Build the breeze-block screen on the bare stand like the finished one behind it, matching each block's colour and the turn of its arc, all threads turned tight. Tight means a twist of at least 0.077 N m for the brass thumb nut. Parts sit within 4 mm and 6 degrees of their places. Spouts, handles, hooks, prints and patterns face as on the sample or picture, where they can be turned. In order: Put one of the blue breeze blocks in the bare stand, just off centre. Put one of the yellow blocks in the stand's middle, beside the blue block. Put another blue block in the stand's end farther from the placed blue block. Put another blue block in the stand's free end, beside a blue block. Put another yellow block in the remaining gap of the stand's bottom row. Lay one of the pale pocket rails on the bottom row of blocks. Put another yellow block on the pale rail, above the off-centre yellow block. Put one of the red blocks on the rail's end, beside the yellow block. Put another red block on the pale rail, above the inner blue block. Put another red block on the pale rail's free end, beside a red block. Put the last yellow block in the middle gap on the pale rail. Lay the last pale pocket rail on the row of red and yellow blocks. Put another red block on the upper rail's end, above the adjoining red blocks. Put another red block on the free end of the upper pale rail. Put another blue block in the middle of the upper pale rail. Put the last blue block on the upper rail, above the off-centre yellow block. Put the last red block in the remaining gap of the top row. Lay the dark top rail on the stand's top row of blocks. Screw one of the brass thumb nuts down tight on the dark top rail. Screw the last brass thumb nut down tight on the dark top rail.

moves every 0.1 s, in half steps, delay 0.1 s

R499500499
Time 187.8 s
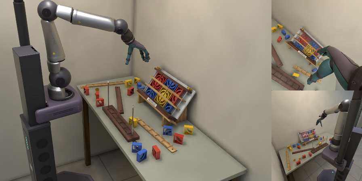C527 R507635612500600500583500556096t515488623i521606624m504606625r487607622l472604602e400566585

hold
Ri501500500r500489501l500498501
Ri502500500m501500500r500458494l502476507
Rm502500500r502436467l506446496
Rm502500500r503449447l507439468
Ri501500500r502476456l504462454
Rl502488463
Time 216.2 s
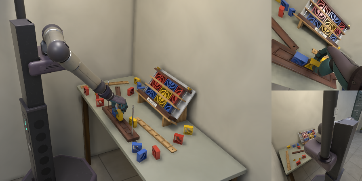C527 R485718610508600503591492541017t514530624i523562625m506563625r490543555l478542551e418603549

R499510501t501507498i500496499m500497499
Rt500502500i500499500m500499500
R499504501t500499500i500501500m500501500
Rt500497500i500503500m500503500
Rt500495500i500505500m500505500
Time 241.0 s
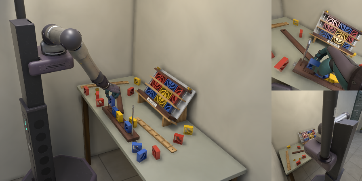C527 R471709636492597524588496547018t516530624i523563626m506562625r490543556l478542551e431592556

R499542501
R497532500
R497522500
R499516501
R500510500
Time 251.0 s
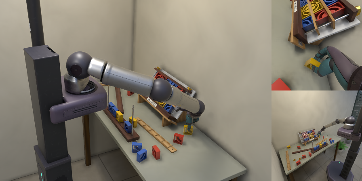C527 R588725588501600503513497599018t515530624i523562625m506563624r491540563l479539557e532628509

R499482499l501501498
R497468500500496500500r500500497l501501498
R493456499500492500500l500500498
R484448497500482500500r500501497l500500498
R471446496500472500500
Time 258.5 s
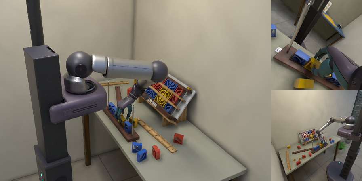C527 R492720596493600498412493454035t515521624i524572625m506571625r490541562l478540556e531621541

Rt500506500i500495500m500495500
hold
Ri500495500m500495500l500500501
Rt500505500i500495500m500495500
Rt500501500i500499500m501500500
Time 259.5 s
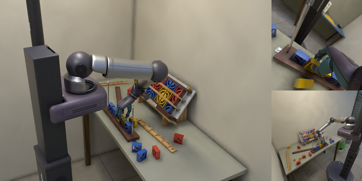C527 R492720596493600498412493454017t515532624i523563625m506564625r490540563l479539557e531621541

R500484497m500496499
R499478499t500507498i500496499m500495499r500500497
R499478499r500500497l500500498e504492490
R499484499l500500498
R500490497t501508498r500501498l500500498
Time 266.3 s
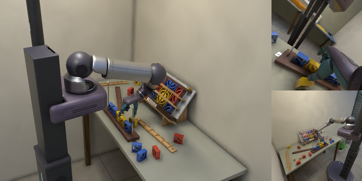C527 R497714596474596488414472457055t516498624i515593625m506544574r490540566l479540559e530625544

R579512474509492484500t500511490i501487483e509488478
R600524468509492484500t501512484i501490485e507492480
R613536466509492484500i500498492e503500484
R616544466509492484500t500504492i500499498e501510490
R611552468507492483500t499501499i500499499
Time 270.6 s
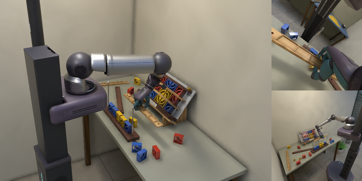C527 R516702596501600500414501450020t517522606i517570607m506545563r490542556l478541551e533609537

R414390531499504501500
R416394532
R413402535
R412424537501502501500
R414452534501504501500e488482535
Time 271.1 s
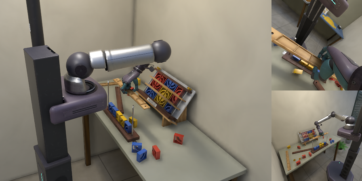C527 R498680604501600500413500451020t517522606i517570607m506545562r490542556l478541551e532596540

R427482529e489498536
R442506521500504500500e492514533
R462516512
R479516506
hold
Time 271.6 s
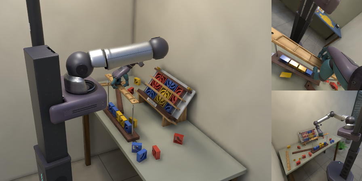C527 R485678610501600500412500453020t517522606i517570607m506545562r490542556l478541551e530594547

hold
R500500497
hold
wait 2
R501506496501502501500
R501514496
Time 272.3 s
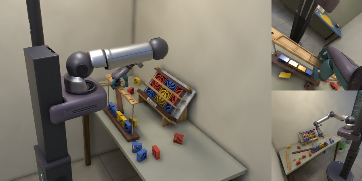C527 R485679610500600500412500453020t517522606i517570607m506545562r490542556l478541551e529595547

R501520496503500503500
R500520497
R500516497
R500510497
R500504497
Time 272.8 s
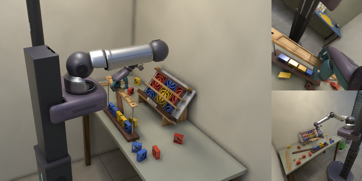C527 R485683610499600501411500453020t517522606i517570607m506545562r490542556l478541551e530598547

hold
hold
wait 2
R500502497
R499504499499500499500
R499508499497500497500
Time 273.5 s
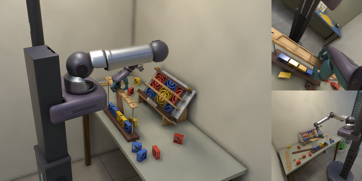C527 R485684610499600501412500453020t517522606i517570607m506545562r490542556l478541551e530598547

R499510499496500496500
R499508499496500496500
hold
R498502496
R498500496
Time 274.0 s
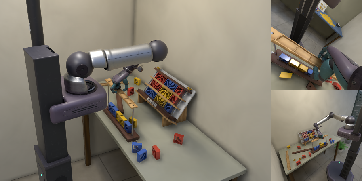C527 R485686610501600498412500453020t517522606i517570607m506545562r490542556l478541551e529599549

hold
hold
hold
R500508497497500500500
R500524497
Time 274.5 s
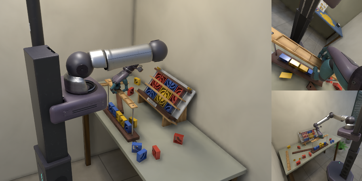C527 R485686610501600498412500453020t517522606i517570607m506545562r490542556l478541551e529599550

R500548497
R499570499
R500586497e497556516
R500594497e494564516
R500596497
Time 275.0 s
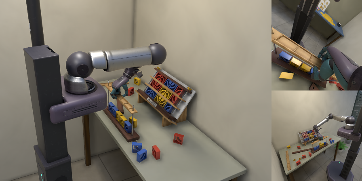C527 R485696610501600497412499453020t517522606i517570607m506545562r490542556l478541551e528605552

R500594497
R498586496
R500572497
R500552497
R499532499
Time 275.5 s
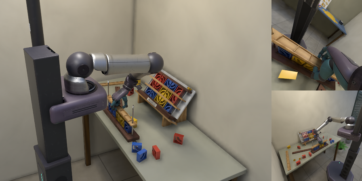C527 R485716609501600496412499453020t517522606i517570607m506545562r490542556l478541551e526617556

R499518499
R499510499t500504499i501495499
Rt500501500i500498500
R500502497t500499500i500501500
Rt500496500i500503500
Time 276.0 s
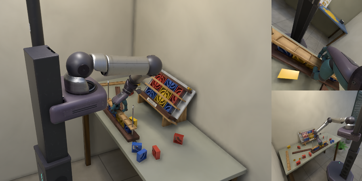C527 R485720610501600497412500453020t517522607i517571608m506545562r490542556l478541551e525620557

Rt499495500i500505499
Rt498491503i498509502m500499505r500500503l500500503
Rt499495502i499506502m500499506r500499504l500499503
Ri499503502m500501507r500498507l501498506
Rm500500506r500500504l500499503
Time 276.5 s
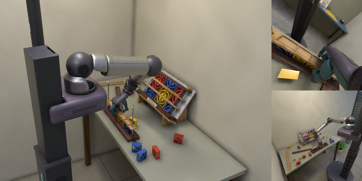C527 R485721610501600497412500453033t515514609i516579609m506544566r490542558l478541553e525620557

R500494497m500500505r500500504l500500503
R500486497m500499504r500500502l500500502
R500470497r500500502e506486490
R500454497r500500502e509476487
R500448497l501500501
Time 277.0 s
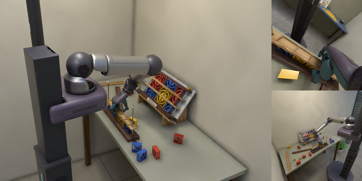C527 R485719610501600497412500453032t516514609i516579610m506544574r490541564l478540558e526619557

R500454497r500499501
R500468497
hold
hold
hold
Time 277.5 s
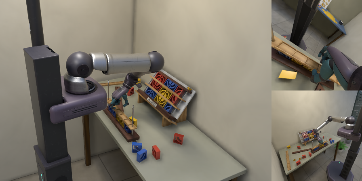C527 R485711609501600497412500453032t516514609i516579610m506543574r490540566l479540559e527614555

hold
Rt500500501i500501502m500500501
Rt501496507i500507509m499501512
Rt502488513i502517514m498514535
Rt498479513i506522512m499537547
Rt499479507i506517505m501558537
Rt500487502i506508501m502543518
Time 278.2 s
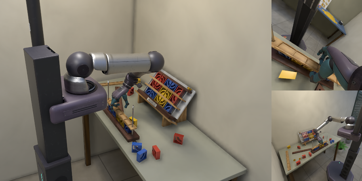C527 R485711609501600497412500453060t517502621i518598624m505556609r490540566l479540559e527614555

Rt500495500m502528502
Rt499498500m500512499
Ri501501500m500507499
hold
hold
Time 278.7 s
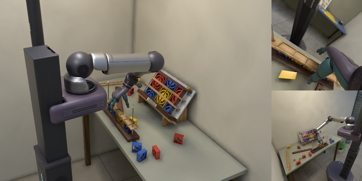C527 R485711609501600497412500453096t515488623i524606624m506606626r490540566l479540559e527614555

hold
R501496499500504500500t500508501i500496501m500496500
R504492498499510499500t500516501i500488501m500488500
R508488499499520499500t500515501i500487501
R513484501497528497500t500511500i500489500m500489500
R518482500496536499500i500497500m500495500
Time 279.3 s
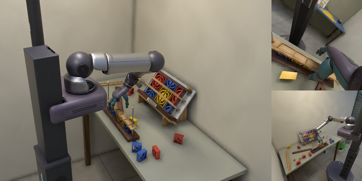C527 R485710610501600496409500458078t515502624i524594626m506596626r490540566l479540559e528613554

R523482501494542498500i500496500m500495500
R526482501493546499500i500496500m500495500e515496462
R530482502494548498500t500505500i500499500m500499500
R536482502493548499500t500501500i500498500m500498500
R541484502493548499500t500499500
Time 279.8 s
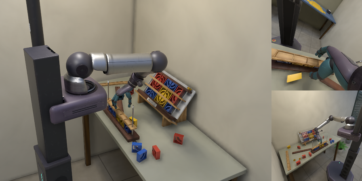C527 R490707610501600491401500486065t515507624i524588626m506588626r490540566l479540559e530611547

R544490502494546500500m500498500
R548498500494546500500
R549506496494546500500
R551514494493548502500
R547522489493548502500
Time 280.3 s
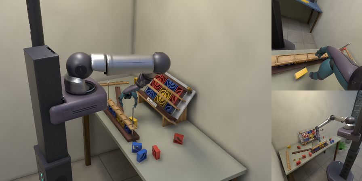C527 R499705610497599487402500520065t515507624i524587626m506587626r490540566l479540559e533610539

R542528486493548502500
R530532481495546503500
R520536478495546503500e506522454
R507540474495546503500e504522453
R497540473496544502500e503520457
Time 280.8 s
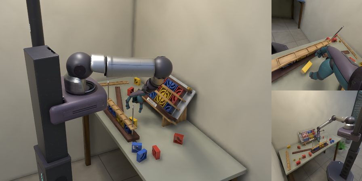C527 R507711607490598484414500552065t515507624i524587626m506587626r490540566l479540559e534612531

R493538478496536502500e502518462
R491534484497528503500e501518472
R494524492499518501500
hold
hold
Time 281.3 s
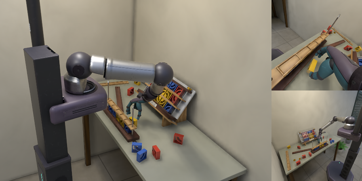C527 R506719604484597484430500572065t515507624i524587626m506587626r490540566l479540559e534616524

hold
hold
R499500499
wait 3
R500506497500502500500
R499512499
R497524497
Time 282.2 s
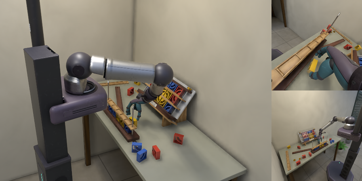C527 R506720604484597484431500573065t515507624i524587626m506587626r490540566l479540559e534617524

R497532497t500505500i500495500m500495500
R499530499i500491500
R501524499t500505500i500496500m500495500
R499514499t500504500i500496500m500495500
Rt500504500i500498500
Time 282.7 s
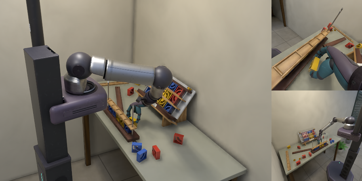C527 R506725603484597484432500573055t515511624i524580626m506582626r490540566l479540559e534621525

R499502499t500501500i500499500m500499500
Rt500504499i500497499m500498499
Rt500509499i500495499m500496499r500500497l500500498
Rt501511499i499494499m500495499
Rr500500497l501500497
Rt501512499i499493500m500494499r500500497
R499492499r500500497l501500498
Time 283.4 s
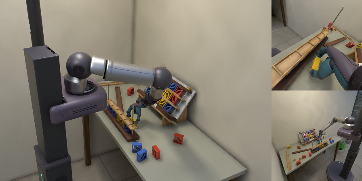C527 R506726603484597484432500573048t515515624i523578625m506578625r490540563l479540557e534621525

R499480499r500500497l500500498
R500456500500502500500t501511499r500500497l500500498
R503426500500504500500t500509499i500495499m500495499l500500498
R499402499500510500500t500508499m500496499r500501498l500501498
R494388495500518500500t500507499i500496499m500497499
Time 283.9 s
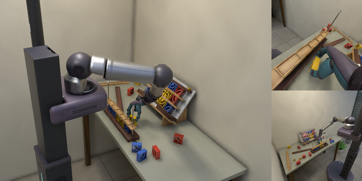C527 R506721604484597485432500574048t515514624i523577626m506578625r490540559l479540553e534617524

R481390488500522500500t500506500e501414453
R466402478500524500500t501508500r499502499l500501500e497414449
R450426469501522501500t501511499i500495499m500495499e493424456
R438454464501520501500t501513498l500501499e491436471
R438484467499518501500i499494499r500501499e493458483
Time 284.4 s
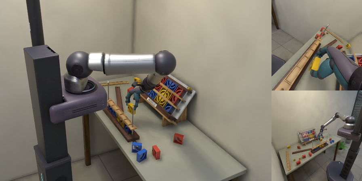C527 R502700601482598487444500583049t515514625i524577625m506578625r490542557l478541552e534598515

R449508471499516501500e497480492
R465520479500512500500
R481518488500508500500
R491510495
hold
